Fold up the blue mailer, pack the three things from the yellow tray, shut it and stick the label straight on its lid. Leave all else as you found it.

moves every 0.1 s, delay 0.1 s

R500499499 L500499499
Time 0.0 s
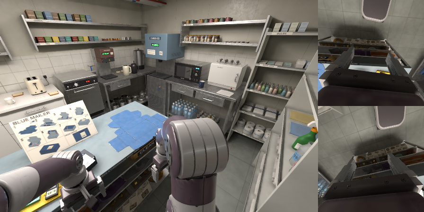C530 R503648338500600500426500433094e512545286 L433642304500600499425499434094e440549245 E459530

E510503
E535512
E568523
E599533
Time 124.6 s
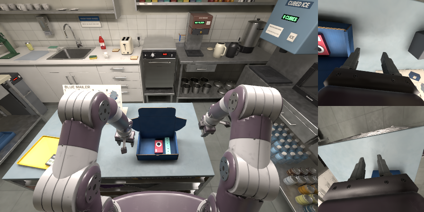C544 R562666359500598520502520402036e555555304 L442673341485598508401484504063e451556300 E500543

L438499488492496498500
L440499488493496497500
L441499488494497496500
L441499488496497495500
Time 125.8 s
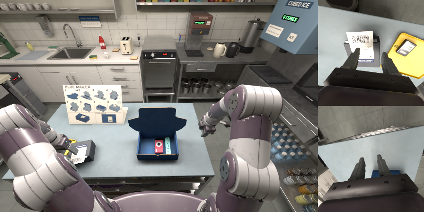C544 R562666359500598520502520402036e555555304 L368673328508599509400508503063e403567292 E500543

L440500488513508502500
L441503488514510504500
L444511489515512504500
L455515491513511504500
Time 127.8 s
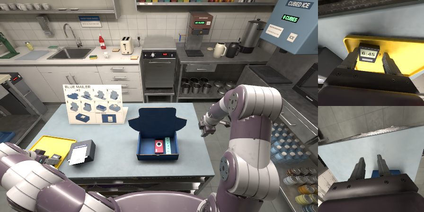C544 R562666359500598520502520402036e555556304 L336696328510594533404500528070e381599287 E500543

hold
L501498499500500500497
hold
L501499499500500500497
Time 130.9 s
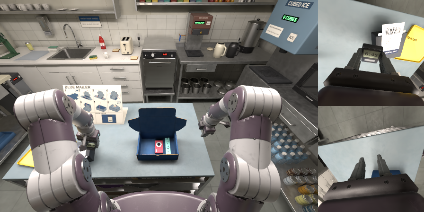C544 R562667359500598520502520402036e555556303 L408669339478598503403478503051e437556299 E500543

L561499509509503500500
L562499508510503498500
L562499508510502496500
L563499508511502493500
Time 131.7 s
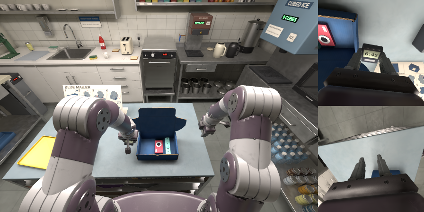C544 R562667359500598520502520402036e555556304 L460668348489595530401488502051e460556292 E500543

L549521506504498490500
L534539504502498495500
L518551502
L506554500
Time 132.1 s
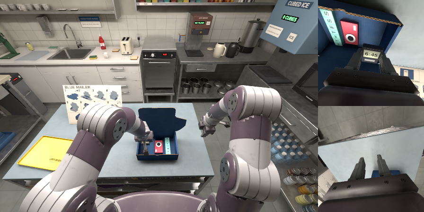C544 R562667359500598520502520402036e554556304 L479680351498594534400499498051e466570296 E500543

L500539498
L500520498
L505508499
L509505499
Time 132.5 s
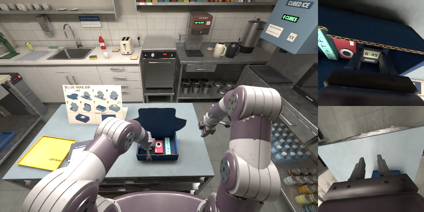C544 R562667359500598520502520402036e555556303 L480695351499594534400500498051e468581297 E500543

L508503499
L505502499
L503501499
L501501499
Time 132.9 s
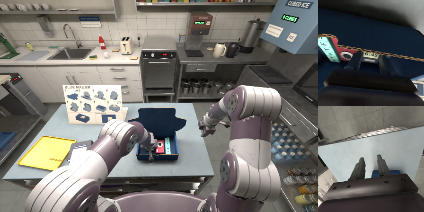C544 R562667359500598520502520402036e554556304 L483696351499594534400500498051e469582298 E500543

hold
hold
L500499499
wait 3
L499499500500500500490
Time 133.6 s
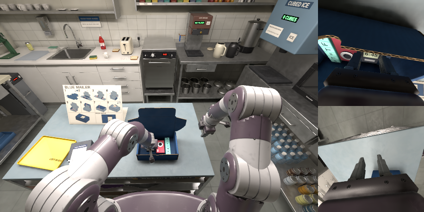C544 R562667359500598520502520402036e555556304 L483696351499594534400500498051e469582297 E500543

Re501500501 L499499500500500500490e498503497
Re500499501 L500499499500500500490e496506492
Re500499501 Le495508490
R499499499501500500519e501500501 L500499498500500500510e495508491
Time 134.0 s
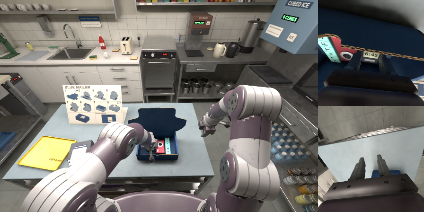C544 R562667359500598520502520402036e555556304 L483696351499594534400500498051e468584295 E500543

R498498502504499498500e498499498 L499500499500500500507
R497497505507497496500
R496497506509496496500 L499499499
R496497506510497496500 L499494499
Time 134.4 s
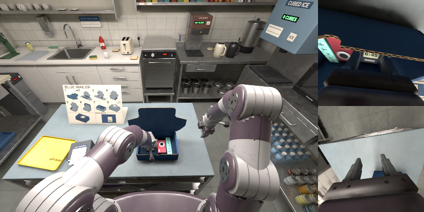C544 R561666361503596529506529404055e553555303 L483696351499594534400500498058e467585293 E500543

R496496506510497496500 L500475499
R496496506510497497500 L500455499
R496496506510497497500 L499446498
R496497506510496497500e498500498 L499445498500502500500e494458488
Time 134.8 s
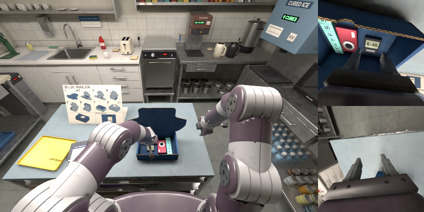C544 R559665364506590543512542410055e552554301 L483680351499594535400500498058e465573289 E500543

R496497507510496497500e498502498 L499451499501508499500e493459491
R496496507510497498500e499502498 L499456500503514499500e492461492
R496496506509497498500 L499459500505517499500
R496496505509497499500 L498459500507518499500
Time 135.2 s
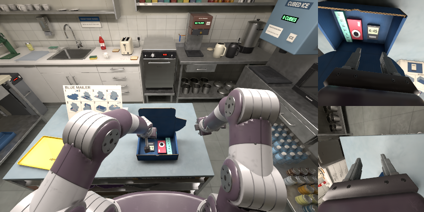C544 R558665368506583556518554418055e551556301 L483661351507592538401501516058e461558284 E500543

R497497505508498501500 L496458500511519501500
R497497504506498503500 L493458502515519503500
R498497504505498503500 L484464507519517507500
R498497504506499503500 L477473510521516510500
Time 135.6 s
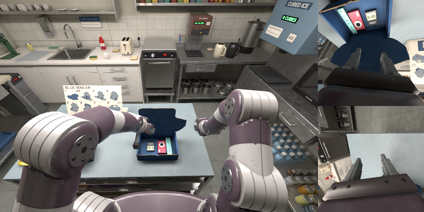C544 R557664370501577564519562424055e552557302 L479644353515583554409490541058e455550272 E500543

R498498503504499503500 L482484509516513509500
R499498501502499502500 L486493506510507507500
R500498501502499502500 L488497505507504507500
R499499500 L489498504506503507500
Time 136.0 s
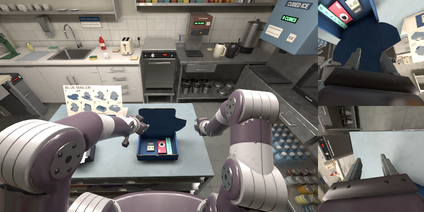C544 R556663371497574567517567427055e553558302 L473640356515573566418472550058e454549269 E500543

R499499500501500502500 L489498504506503506500
R499498500 L489498503506503506500
R499498500501499502500 L488498504507505508500
R499498501501499504500 L481497508511508514500
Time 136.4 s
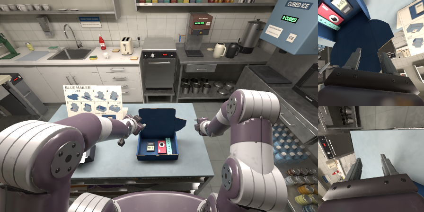C544 R556663372495573568516568428055e554558302 L469639358512568572425459552058e453549269 E500543

R499498502502499507500 L473497513514511519500
R498497503502498508500 L469496515512513517500
R498497503502498508500 L469496515508514513500
R498498503501498508500 L469496514505516510500
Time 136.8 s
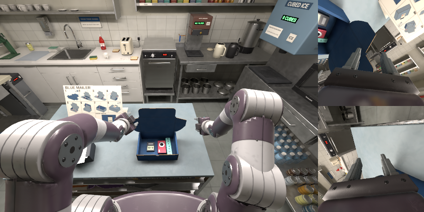C544 R555662373485570569510571430055e557558304 L457638365512559580448435555058e450551274 E500543

R498498503500497508500 L470497513502517509500
R498498503500497508500 L471497512500518510500
R498497502499497507500 L472497512499519512500
R499496502500497507500 L472497512498521515500
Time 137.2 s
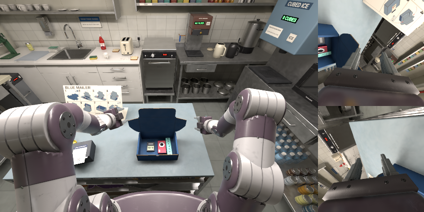C544 R554662375474569568504571430055e561559305 L444637370525561575475429566058e443550283 E500543

R499498502500497507500 L475497510497520515500
L485498505497512510500
R500499499
R500498498500500501500
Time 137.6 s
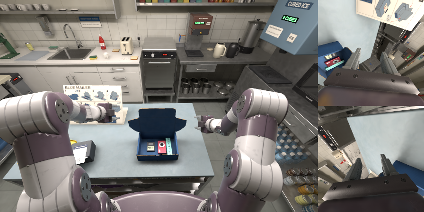C544 R554661375468567567502571429055e563560305 L437637373530568567499430571058e438549287 E500543

hold
L500499499
hold
hold
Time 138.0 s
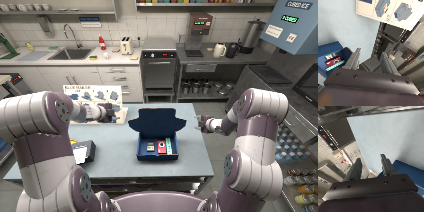C544 R554661375468567567501571429055e563560306 L437637373530567568499430571058e438549287 E500543

R500499500 L499500499
L499500498
R499499499
hold
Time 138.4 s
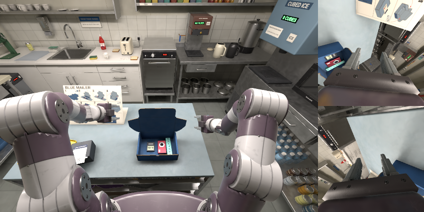C544 R554661376468567567501571429055e563560306 L437637373530567568499430571058e438549287 E500543

hold
hold
B495500500
B482500500
B466500500
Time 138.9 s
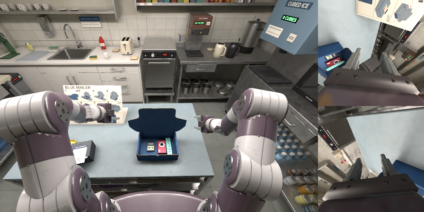C544 R554662375468567566501570429055e563560303 L437637373530568567499430571058e438549284 E500543

B454500500
B450500500
B454500500
B465500500
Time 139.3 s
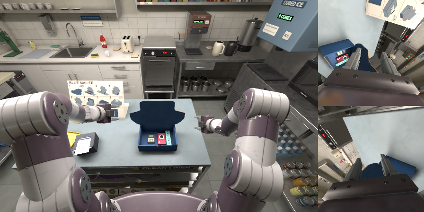C543 R554660376468567567501571430055e563560305 L437636373530567568498429570058e438549286 E500543

B483500500
R500503507
hold
hold
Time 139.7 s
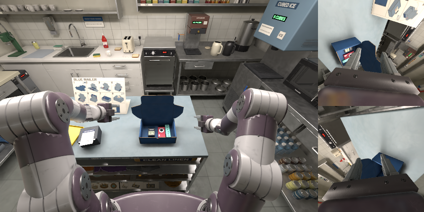C543 R554661376468567567501571429055e563561307 L437637374530567568499430571058e438550289 E500543

hold
hold
hold
hold
